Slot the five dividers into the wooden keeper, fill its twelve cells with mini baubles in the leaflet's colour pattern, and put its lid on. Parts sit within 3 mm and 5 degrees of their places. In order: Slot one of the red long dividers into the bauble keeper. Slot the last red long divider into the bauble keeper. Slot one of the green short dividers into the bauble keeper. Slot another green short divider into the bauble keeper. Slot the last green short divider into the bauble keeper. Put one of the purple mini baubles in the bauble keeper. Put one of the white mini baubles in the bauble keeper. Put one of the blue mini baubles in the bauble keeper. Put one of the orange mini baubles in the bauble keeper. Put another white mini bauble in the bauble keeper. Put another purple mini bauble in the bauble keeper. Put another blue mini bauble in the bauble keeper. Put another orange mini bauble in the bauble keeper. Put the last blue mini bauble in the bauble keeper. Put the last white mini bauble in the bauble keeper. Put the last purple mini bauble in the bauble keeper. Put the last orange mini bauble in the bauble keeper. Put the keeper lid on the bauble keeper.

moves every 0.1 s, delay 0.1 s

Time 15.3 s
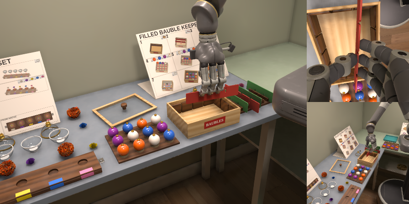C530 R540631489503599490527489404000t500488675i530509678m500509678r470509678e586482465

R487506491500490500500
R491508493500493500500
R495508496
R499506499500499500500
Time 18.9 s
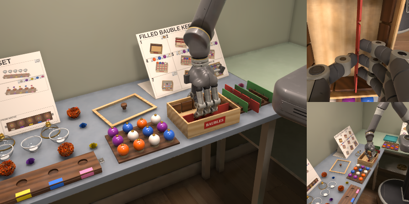C530 R535651485504599491540490409000t500488675i530509678m500509678r470509678e572493473

R500504500
hold
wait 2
Rt500505498i500497499m500497499r500497499
Rt500499500i500499500m500499500r500499500
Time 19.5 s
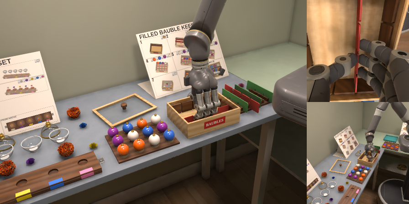C530 R535653485504600491540490409000t500487675i530510678m500510678r470510678e571495474

Rt500498500i500502500m500502500r500502500
Rt500498500i500503500m500503500r500503500
hold
hold
Ri500501500m500501500r500501500
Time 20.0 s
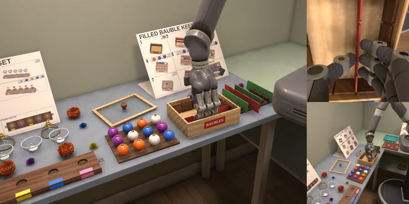C530 R535653485504600491540490409004t500485676i530513678m500513678r470512678e571495474

Rt500499500i500501500m500501500r500501500
Ri500501500m500501500r500501500
Ri500501500m500501500r500501500
Rt500499500
R500498500
R500493500
R501488501
R502485502500502500500
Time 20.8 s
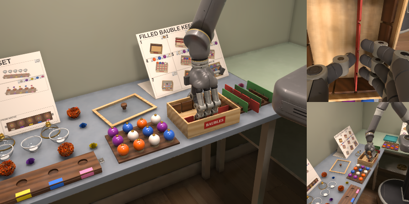C530 R535651485504600491540490409006t500484676i530514678m500514678r470514678e572494473

R505486503500505500500
R508489507500508500500
R513492510500512500500
R516494513500516500500
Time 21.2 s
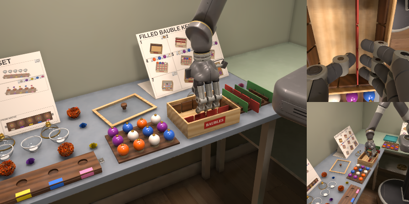C530 R537645487503600491533490406006t500484676i530514678m500514678r470514678e576490471

R518494514500517500500
R518495515500518500500
R518496515500518500500
R518496515500518500500
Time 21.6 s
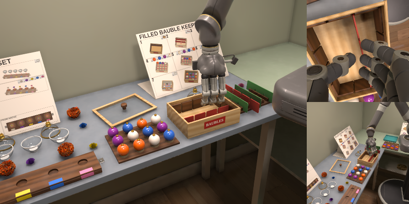C530 R544643493501600491508491401006t500484676i530514678m500514678r470514678e582487471

R519496515500518500500
R518497515501518500500
R518498515501518500500e505497499
R518498515500518499500
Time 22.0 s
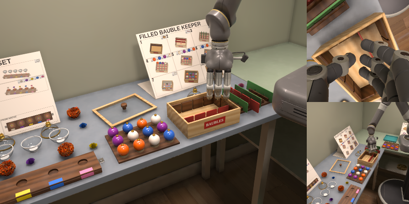C530 R553641501498600492477491403006t500484676i530514678m500514678r470514678e587486472

R518498514500518499500
R519499515501518500500
R518499515501518500500
R518499514500518500500
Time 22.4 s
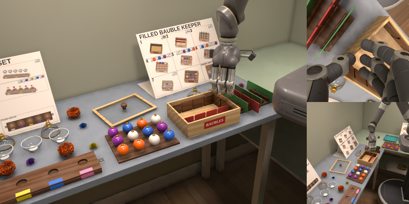C530 R560641507496600493454492412006t500484676i530514678m500514678r470514678e590485473

R518500515500518500500
R518500515500518499500
R518501515501517499500
R517502514501517500500
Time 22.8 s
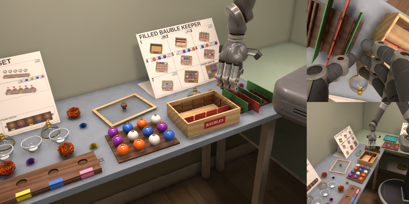C530 R568640514495600494431492428006t500484676i530514678m500514678r470514678e593485474

R517503513500516500500
R514504511500514499500
R511505509500511499500
R509507507501509500500
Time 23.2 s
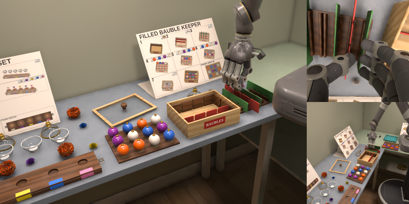C530 R575642520494600496416493447006t500484676i530514678m500514678r470514678e594486477

R506508505501506500500
R503508502
R500506500
hold
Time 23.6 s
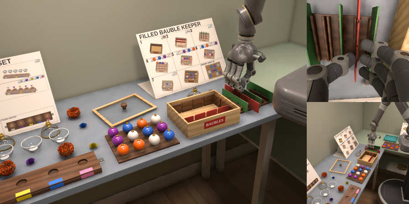C530 R578645522494600497411493455006t500484676i530514678m500514678r470514678e594489480

hold
hold
R499502500
R500504500
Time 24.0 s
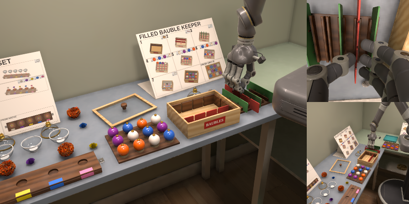C530 R578646522494600497411493455006t500484676i530514678m500514678r470514678e594489480

R500508500
R500511500
R500510500
R500508501
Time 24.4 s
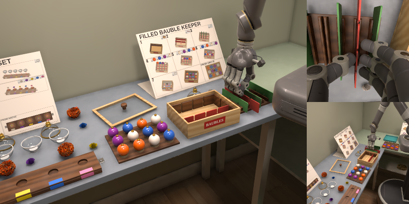C530 R577650522494600497411493455006t500484676i530514678m500514678r470514678e594491483

R500506500
R500504500
hold
hold
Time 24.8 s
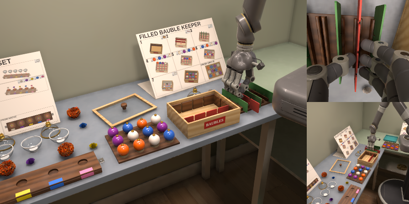C530 R577652522494600497411493455006t500484676i530514678m500514678r470514678e593493485

hold
hold
Rt500504500i500496500m500496500r500496500
hold
Rt500504500i500495500m500496500r500496500
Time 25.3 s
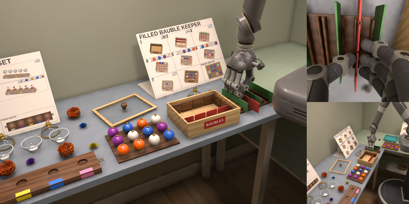C530 R577652522494600497411493455006t500484676i530513678m500513678r470513678e593493485

Rt500505500i500495500m500495500r500495500
Rt500503499i500499500m500499500r500499500
Rt500507496i500498498m500497498r500497498
Rt500511494i500496497m500496497r500496497
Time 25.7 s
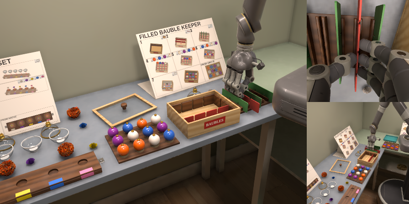C530 R577652522494600497411493455000t500487676i530510679m500510679r470510679e594493485

Ri500495497
R500499500i500494498m500494498r500495498
R500495500t500510496r500494498
R500489500e498493490
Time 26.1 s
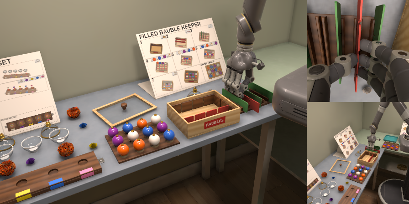C530 R577652522494600497411493455000t500488675i530510677m500510677r470510677e594493485

R500480500
R500474500
R498476499499502500500
R496481497499505500500
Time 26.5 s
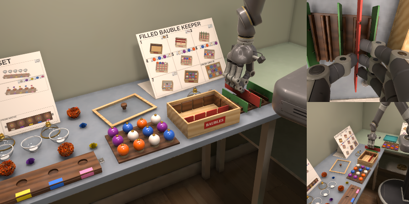C530 R577644522494600497411493455000t500488675i530510678m500510678r470509677e594488479

R492486496500509500500
R489489494500513500500
R487491493499515500500
R485492492499517500500
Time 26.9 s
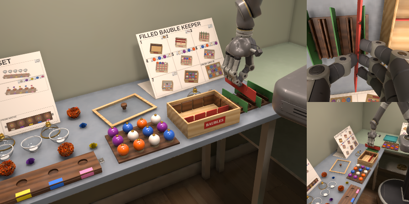C530 R574637520493600498406493467000t500488675i530510678m500509678r470509677e593484472

R484493492500518500500
R484494492500517501500
R485495492500517501500
R485496492500517501500
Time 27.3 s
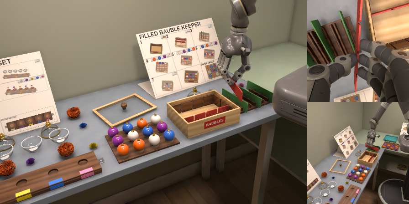C530 R567634517492600499401492493000t500488675i530510678m500509678r470509677e589482466

R485496491500517500500
R485496491500517500500
R484497492500518501500
R485498492500518501500
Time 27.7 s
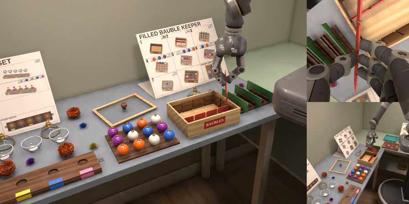C530 R561632513492600502402491520000t500488675i530510678m500509678r470509677e586481461

R485498492500517500500
R484497492500517500500e486500485
R484498492500517501500e486500485
R485499491501517501500e487500487
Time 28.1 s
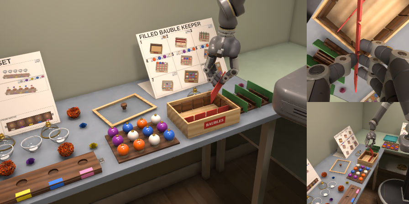C530 R554631509492600504411491546000t500488675i530510678m500509678r470509677e581480455

R485499492501518500500e488500487
R484499492500518500500e488502487
R484500492500517500500
R485501491500517500500
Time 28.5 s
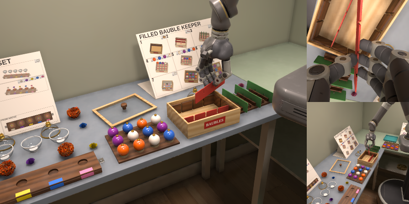C530 R547630505492599507427490568000t500488675i530510678m500509678r470509677e575481449

R486501492500517501500
R486502493501516501500
R488503494501513500500
R490504494500511500500
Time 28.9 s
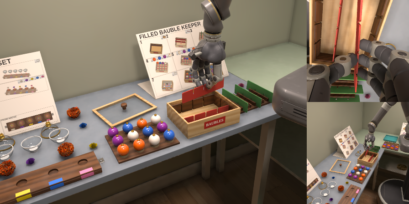C530 R541631502494599509447489584000t500488675i530510678m500509678r470509677e569482443

R492505496500509500500
R495507498500506500500
R497508498500503500500
R499506499
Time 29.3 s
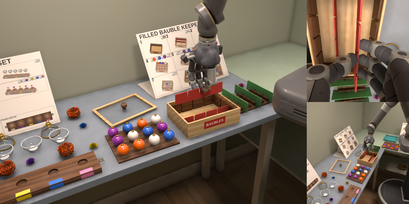C530 R537634500496599510459489591000t500488675i530510678m500509678r470509677e564485441

R500503500
hold
hold
R501501501500500501500
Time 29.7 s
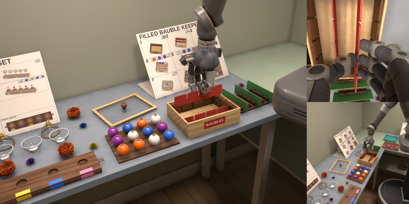C530 R537635500496599510460489591000t500488675i530510678m500509678r470509677e563485441

R502502501
R502503501
R500504500
R499506499
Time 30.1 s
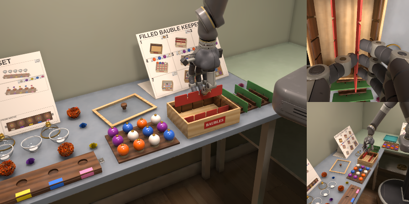C530 R537636500495599510460489591000t500488675i530510678m500509678r470509677e563486443

R500508500
R501511501
R500513500
R500514500
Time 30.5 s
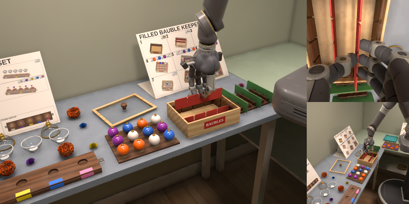C530 R537640500495599510460489591000t500488675i530510678m500509678r470509677e562487445

R500515500
R501516500
R500516500
R500514500
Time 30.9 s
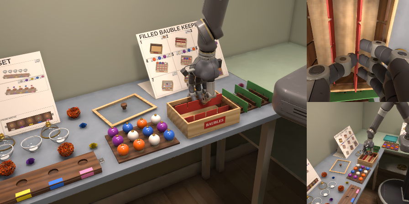C530 R537647500495599510460489591000t500488675i530510678m500509678r470509677e559491450

R500511499
R500507500
R500504500
hold
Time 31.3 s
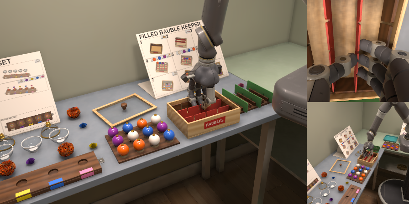C530 R537652500495599510460489591000t500488675i530510678m500510678r470509677e557494454

hold
R500500500
hold
Rt500507497i500495498m500496498r500497499
Rt500502499i500498499m500499499r500499499
Rt500499500i500501500m500501500r500501500
